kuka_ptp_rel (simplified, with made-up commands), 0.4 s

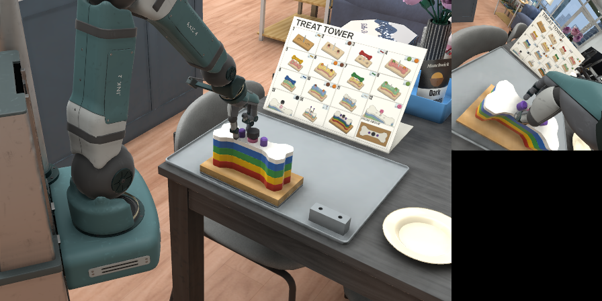R joints -29 3 135 5 0, 431 225 138, -1 0 -100, 87 49 -1, 18, tips 15 23 124, 15 71 126, 6 42 71. Torso joints 518. Base. Camera -29 -864 834, 30 79 -54, 94 -35 2

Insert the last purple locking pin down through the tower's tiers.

PTP_REL {A1 0.00, A2 -2.92, A3 -1.40, A4 4.33, A5 0.00}
GRIP(22.5)
SET_thumb({thumb_x -0.1, thumb_y -3.2, thumb_z 0.0})
SET_index({index_x 0.0, index_y 2.1, index_z 0.0})
SET_middle({middle_x 0.1, middle_y 1.0, middle_z 1.4})
